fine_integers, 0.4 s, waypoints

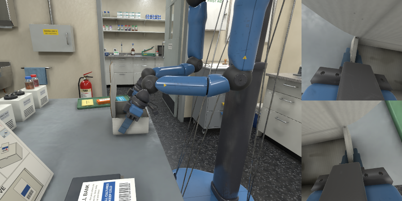R 466 -113 810, 52 -1 -85, -1 -100 0, 13. L 491 112 810, 53 -1 -85, -1 -100 0, 13. Base. Camera 483 801 1152, -15 -94 -30, -99 15 2
46650,-11288,81007,30209,-120,8472,1336,49054,11200,81034,30165,-85,8632,1334,0,0,0

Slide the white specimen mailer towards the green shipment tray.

46577,-11155,81073,30241,-125,8418,886,48916,11207,81139,30115,-60,8741,877,4587,-3558,-17
